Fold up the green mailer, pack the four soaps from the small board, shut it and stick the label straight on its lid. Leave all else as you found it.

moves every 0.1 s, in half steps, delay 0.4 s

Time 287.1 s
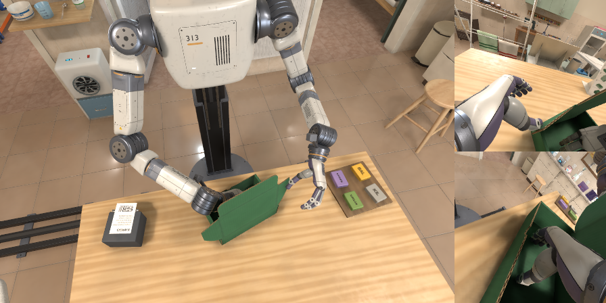C555 R501735353501600500588499548083t515497624i521596625m504594625r488597622l472597606e415672381 L554698346430560461452500588067t514493625i521411626m504411625r487410622l473410609e574678469

Rm499507502 L458502494t504508500e466514495
Rt500501500m499507501 L473500493e478510493
L489500495t504506500e490504497
Rt500501500 Le497500500
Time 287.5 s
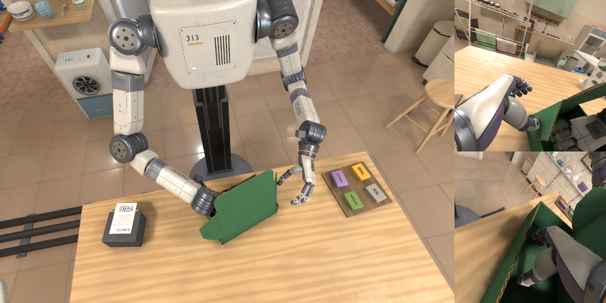C555 R501735353502600500588498548085t515495624i521596625m504596625r488597622l472597606e415672381 L546699349430560461452501588066t512492624i521411626m504411625r487410622l473410609e567680472

Lt503502500
Rt500502500 Lt503501500
L495502496t500494501i500503500m500505500r500505500l499504500
L486500492l499504500
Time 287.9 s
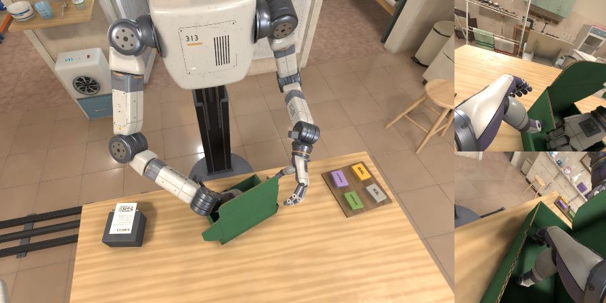C555 R501735352502600500588498548085t515496624i521596625m504596625r488597622l472597606e415672381 L542699349430560462452500588073t515499624i521411626m504411625r487410622l473410609e564681471

Rt501503501 L480500490499498502500t499494500i500504500m500505500r500505500l499503500
L478500489498498503500i500504500m500505500r500505500l499499499
L481502491t500496500i500504500m500505500r500505500l499497498
Rm499505500 L481502491499500504500t501495500i500504500m500505500r500505500l499493498
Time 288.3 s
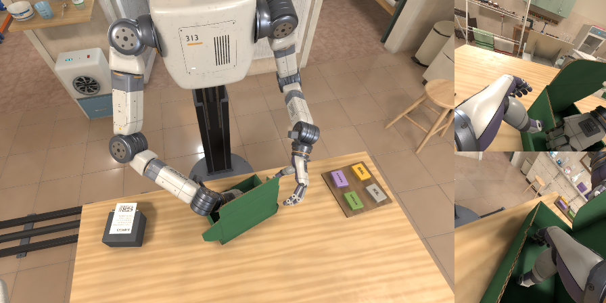C555 R501735352502600500588498548085t515496624i521596625m504596625r488597622l472597606e415672381 L541699348430560462452500588067t515496625i521413626m504414625r487414622l473415610e563682470

Rt501503500 L484502491498500506500t501495500i500504500m500505500r500505500l499492498
L485502489498500506500t501495500i500505500m500505500r500505500
L488502486495500506500t501495500i500505500m500505500r500505500
R499514502t501504501 L488502486495500506500t501500500i500505500m500505500r500505500
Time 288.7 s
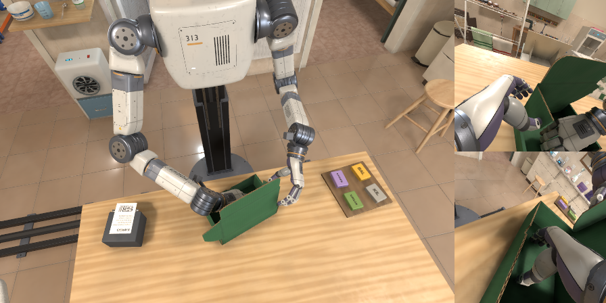C555 R501735352502600500588498548084t515497624i521596625m504597625r488597622l472597606e415672381 L537699347429558461452500588057t514491624i521418626m504420625r487419622l473417611e560683469

Rm499504501 L491500486497498508500i500506500m500505500r500505500
L492500487497498508500i500506500m500505500r500506500
L492502487497500508500i500506500m500505500r500506500
L495502486496500505500i500506500m500505500r500506500
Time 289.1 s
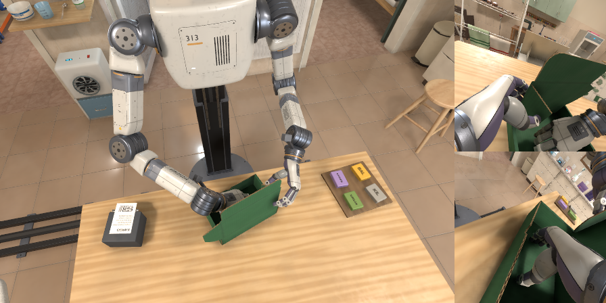C555 R501735352502600500588499548085t515497624i521596625m504597625r488597622l472597606e415672381 L534699345426554459452501588045t514486624i521424626m504427625r487426622l472410609e559683468

Rt501505501 L496502485498500506500i500506500m500505500r500506500
Rm499504502 L496502485497500508500i500507500m500506500r500506500
L499502484497500508500i500507500m500506500r500506500
Rm499503502 L500500483i500507499m500506499r500506500
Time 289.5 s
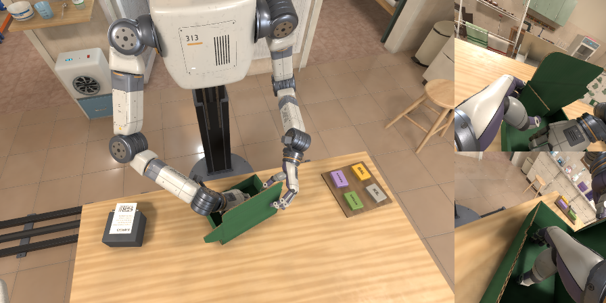C555 R501735352501600500588499548085t515497624i521596625m504597625r488597622l472597606e415672381 L532698343424549458452500588041t514488624i521432626m504433626r487433622l472410609e558684466

L501500486i500507499m500506499r500506500
Rm499504501 L500500490i500506500m500505500r500506500
Rt501504500 L499502494i500499500m500504500r500506499
L497502498i500498500m500505500r500503499
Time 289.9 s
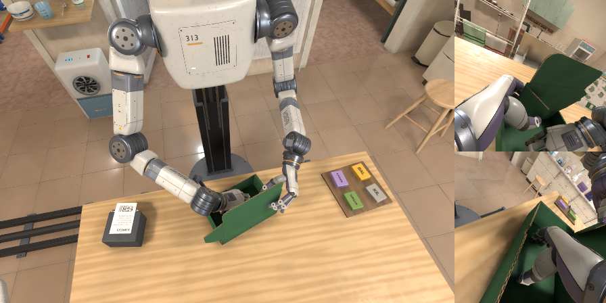C555 R501735352502600500588498548083t515498625i521596625m504596626r488597622l472597606e415672381 L532698340422545457452500588034t513489624i521440626m504440625r487441622l472410609e559684464

L496502502t502490500i500505499m500501500
Rm499504500 Lt503475497i499513496m500503498r501503499
Rt501503500 L499500502t504464491i499519492m500507495r501504498l501501500
Lt503467490i499518491m501510494r501506497
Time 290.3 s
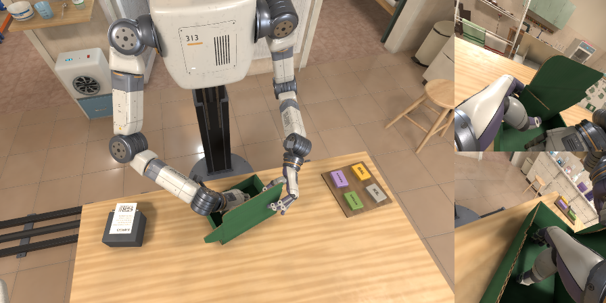C555 R501735352502600500588498548082t515499624i521596625m504596626r488597622l472597606e415672381 L532698339422545457452500588030t513489624i521443625m504445625r487446622l472410609e559684463

Rt501502501 Lt502476491i497517491m501509496l501502500
Rm499503501 L501500498t502476491i496521491m501510497l500502501
Lt502475491i498522491m500511497l500502501
Rt501501501 L500502500500500500500t502473490i497523489m500512496r500503499
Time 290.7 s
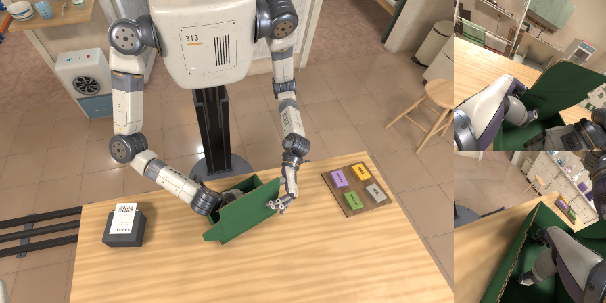C555 R501735352501600500588499548082t515499624i521596625m504597625r488597622l472597606e415672381 L531698339422545457452500588005t515470622i522451623m504449623r488448621l472411609e559684464

Rt500501500 Lt503470488m501512495l500499500
hold
Li497519490
hold
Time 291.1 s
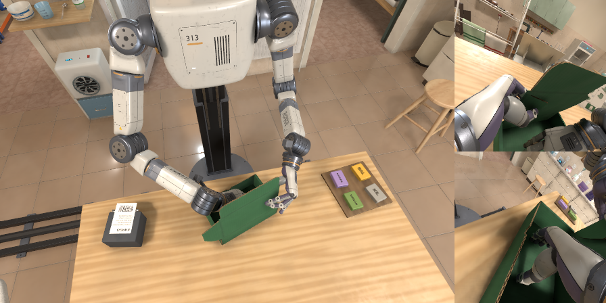C555 R501735352501600500588499548082t515499625i521596625m504596625r488597622l472597606e415672381 L531698339422545457452500588004t514472623i521454624m504452625r488450620l472413610e559684464

hold
Rt500501500 L503504500499500504500t501483495i498509496m502506497r500501500
L508504503498500506500t500499500i499500500m500501500r500501500l500501500
L514506508t500502500i501498501m500498500r500498500l500498499
L519506511499500502500t500503500i502496502m499496500r500496500l500497499
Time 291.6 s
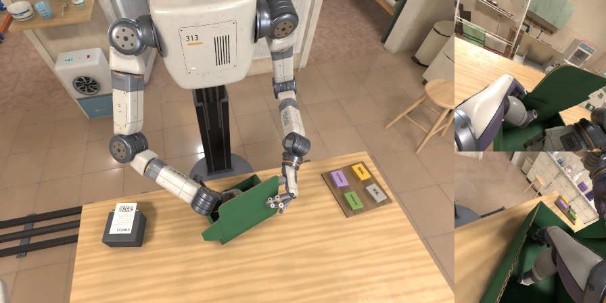C555 R501735352501600500588499548082t515498624i521596625m504596625r488597622l472597606e415672381 L531698340422545457452500588004t514473624i521455624m502453625r488451620l472412610e559684464

Rt501500500 L516504512t500508500i501487501m498483501r500485501l499488496
L513502509t501520500i501465500m500472499r498474501l498484493
L509500509t502523499i501466496m501469499r500480501l499487494
L509500509t502520498i501475497m501486499r500490500l501492496
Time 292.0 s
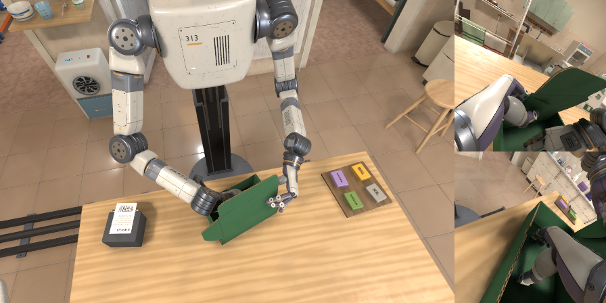C555 R501735352501600500588499548082t515499624i521596625m504596625r488597622l472597606e415672381 L533698341421542456452500588011t514477624i520452625m502450626r488448620l472414610e562683466

L510500510t502512498i500495500m502495500r501493500
Rt500499500 L515502511t501503500i500503502l501498499
L517502510t500494501m502500500l501502501
L517502510t499491501l501505503
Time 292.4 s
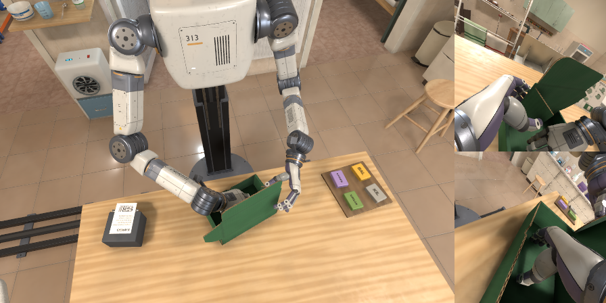C555 R501735352502600500588499548083t515498624i521596625m504596625r488597622l472597606e415672381 L535698344420542456452500588068t515500623i521416623m502419625r487425622l471400605e564682468

L517502510t499493501i500501500l500506503
L517502510l500507503
L517502507l500507503
L521500505t500499500
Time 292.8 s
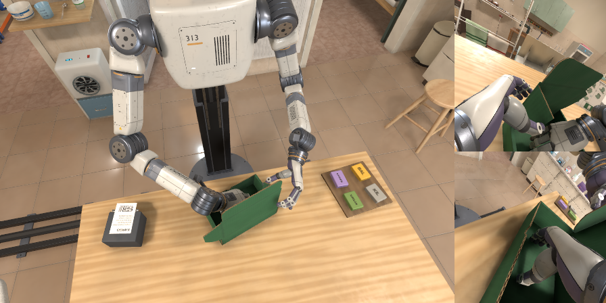C555 R501735353502600500588499548083t515498624i521596625m504596625r488597622l472597606e415672381 L538699346421542456452500588065t516499624i521419625m504420625r488420622l472400605e567680471

L537502514t500498500l500506501
L557502527t500495500l499505500
L582502540t500493500e569450538
L593500546t500493500l500502500
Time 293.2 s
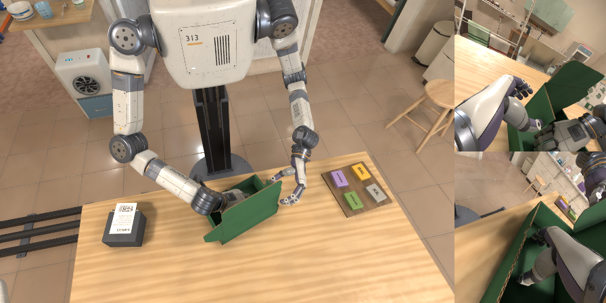C555 R501735353502600500588499548083t515498624i521596625m504596625r488597622l472597606e415672381 L541698348421542456452500588061t515496624i521419625m504420625r488420622l472410609e571678473

L565502533l501502500
L526502512
hold
Rm499505501
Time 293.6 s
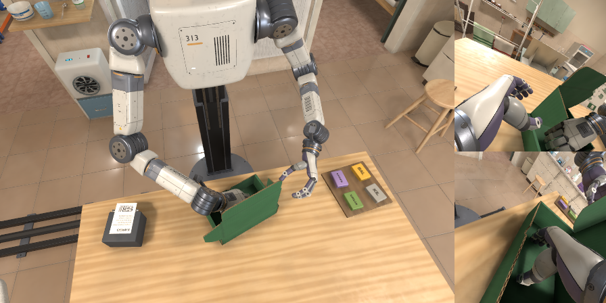C555 R502735353502600500588499548083t515498624i521596625m504596625r488597622l472597606e415672381 L556699356421542456452500588055t515489624i521419625m504420625r488420622l472415609e583669480

hold
hold
hold
L504502495
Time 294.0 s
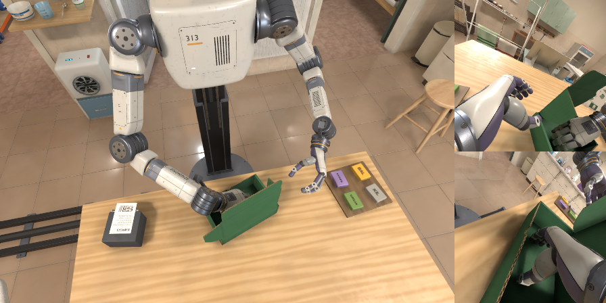C555 R501735353502600500588499548083t515498624i521596625m504596625r488597622l472597606e415672381 L559699358421542456452500588053t515487624i521419625m504420625r488419622l473417609e584668481

hold
Rm500505501
hold
Rt500499500
hold
R497506500t500495500i500503500m499508501r500502500l500502499 L504504501506500492500t500512500i500488500m500488500r500487500l500492499e530480500
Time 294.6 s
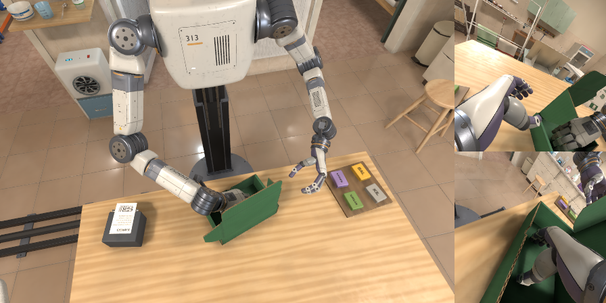C555 R502735352502600500588499548083t515498624i521596625m504596625r488597622l472597606e415672381 L559699358421542456452500588053t515487624i521419625m504420625r488419622l473417609e584668481

R496490502m499509501 L511502508513500475500t500514500i500486500m500486500r500485500l500489498e536472504
R499472502500498503500t500497500 L517500515520500463500e503494510
R497446500t500501500m500501499 L520500520524500453500e467518511
R492418497m501496499 L525500523531498444500e466524500
R480402490m501495499 L533504526536494437500e475522487
R464408481 L545516523538484441500e475528477
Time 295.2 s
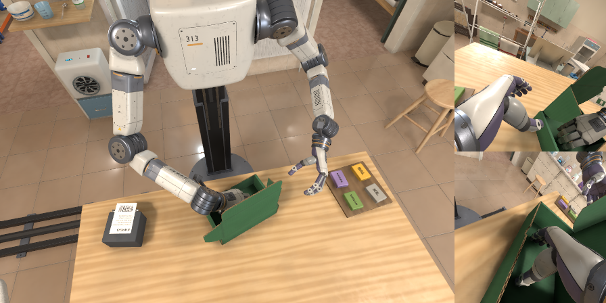C555 R501733353500600500587500548093t515493624i521599625m503604626r488599622l472598606e414672381 L562700359427556461452500588078t515500624i521406625m504407625r487406622l473407607e588665482

R445426470 L554528517539470447500e466536465
R424452462 L562538513539456454500
R407472454 L566544511537446460500
R401486450 L569546511536440464500
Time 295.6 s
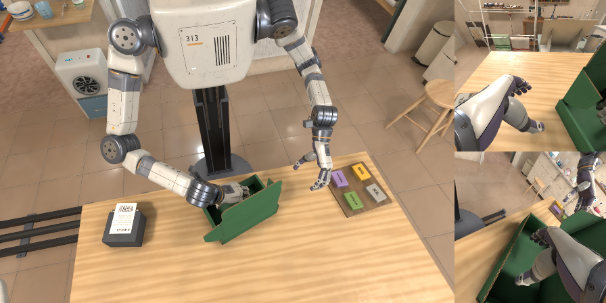C555 R497715351500600500587500549089t515495624i521599625m504599625r488599622l472598606e408667377 L569702365458587475447499585081t515501624i521406625m504406625r488405622l473406607e582670480

R400490447 L569542511531436471500
R400494444 L571534515522430484500e462528437
R401496445 L570526519510428493500e466522445
R400496447 L572522523505424496500e467518446
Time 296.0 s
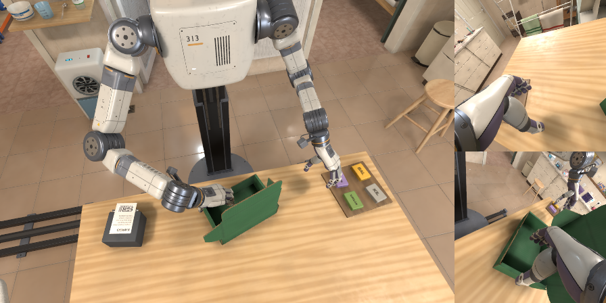C555 R480707342500600500587500549089t515495624i521599625m504599625r488599622l472598606e396661376 L584710369491599491420498560081t515501624i521406625m504406625r488405622l473406607e573679470

R416496456 L569520521503424500500e471516442
R452498475 L570518519503424500500e478510435
L560518516502434501500
R503500500 L533512509500464500500
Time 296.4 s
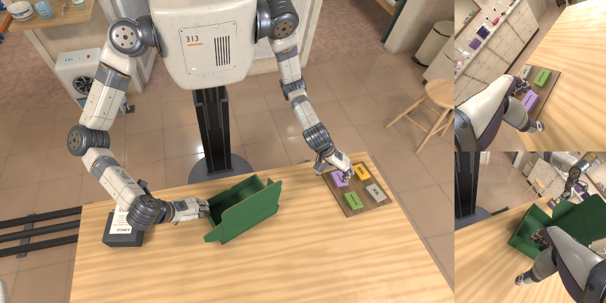C555 R460706331501600500587499549089t515495624i521599625m504599625r488599622l472598606e387656376 L599716373500600499401500513081t515501624i521406625m504406625r488405622l473406607e565684459

L510506503500488500500
hold
hold
hold
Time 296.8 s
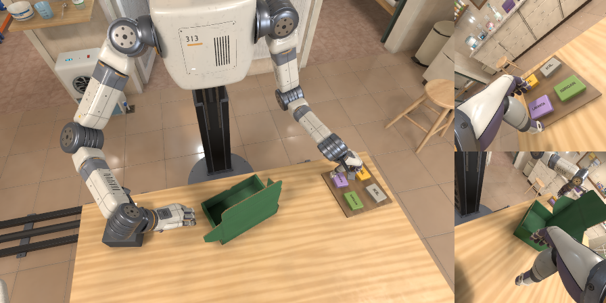C555 R454706327500600500587500549089t515495624i521599625m504599625r488599622l472598606e386654376 L611719376500600499405500470081t515501624i521406625m504406625r488405622l473406607e562685448

hold
R501502498
hold
hold
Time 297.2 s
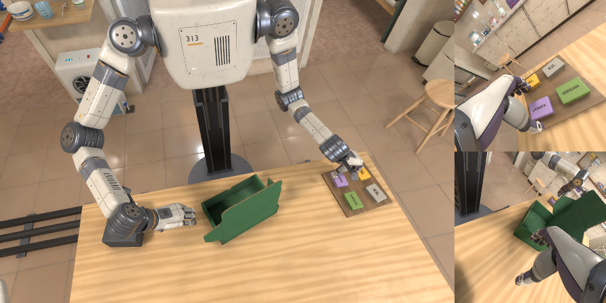C555 R454706327500600500587500549089t515495624i521599625m504599625r488599622l472598606e386654376 L611719376500600499405500469081t515501624i521406625m504406625r488405622l473406607e562685448

L501526498503512500500t500496500i500505500m500504500r500504500l500504501
L502554497503524500500t500494500i500506500m500505500r500505500l500511502
L501562498502520501500t500494500i500506500m500505500r500505500
L500552500t500494500i500506500m500505500r500505500l500508501
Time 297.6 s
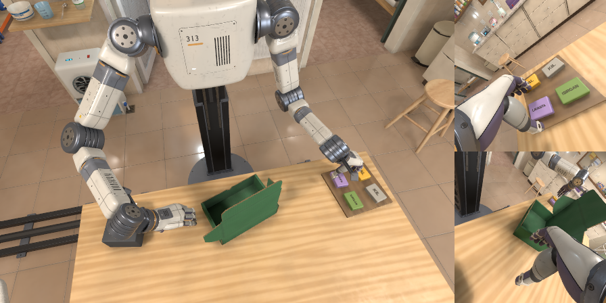C555 R454706327500600500587500549089t515495624i521599625m504599625r488599622l472598606e386654376 L611719376500600499405500469081t515501624i521406625m504406625r488405622l473406607e562685448

L500536500t500495500i500506500m500505500r500505500l500506500
L498522499t500495500i500506500m500505500r500505500l500505500
Lt500495500i500505500m500505500r500505500l500504500
L500502500t500495500i500506500m500505500r500505500l500505500
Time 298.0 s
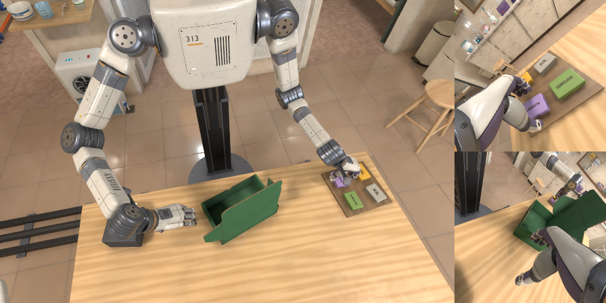C555 R454706327500600500587500549089t515495624i521599625m504599625r488599622l472598606e386654376 L611729376500600501402500481067t515495624i521413625m504412625r488411622l473418609e562685451

Lt500495500i500505500m500505500r500505500l500505500
Lt500495500i500505500m500505500r500505500l500505500
Lt500496500i500500501m500505500r500505500l500505500
Lt500496500i500499500m500505500r500505500l500505500
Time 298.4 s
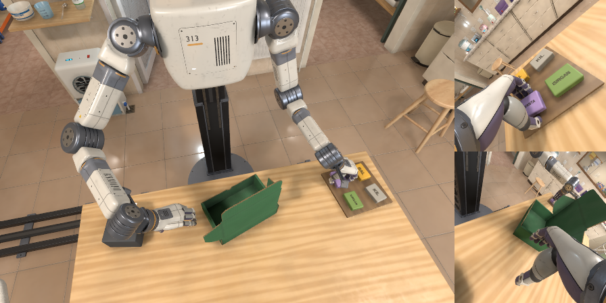C555 R454706327500600500587500549089t515495624i521599625m504599625r488599622l472598606e386654376 L611732376500600501402500481054t515488624i521420625m504418625r488417622l473424609e561685451

Lt500501500m500501500r500505500l500505500
Lt500495500i500504500r500505500l500496500
Lt500489498i500507499m500502499r500501500
Lt500484498i500508499m500503499r500502499
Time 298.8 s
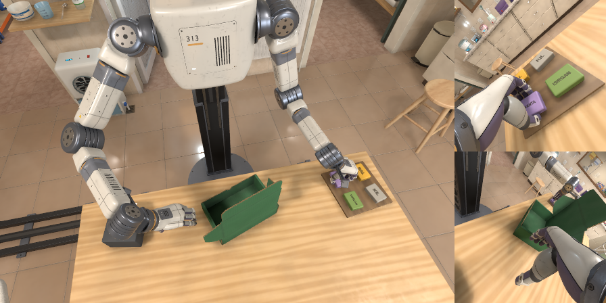C555 R454706327500600500587500549089t515495624i521599625m504599625r488599622l472598606e386654376 L611732376500600501402500481046t515484624i521422626m504424625r488423622l472431609e561685451

Lr500503499
Lt500485498i499509499m500505500l500501500
Lr500503500
hold
